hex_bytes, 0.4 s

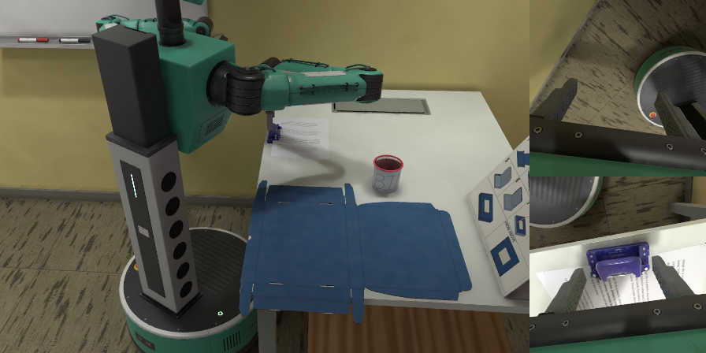R 5 960 1669, 0 100 1, 9 -1 100, 85. L -254 901 1933, 0 100 -1, 42 0 -91, 100. Base. Camera 1030, -1 59 81, 100 2 0

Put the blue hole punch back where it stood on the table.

7E17FE8F98008008003A0800800800800800800175800800800
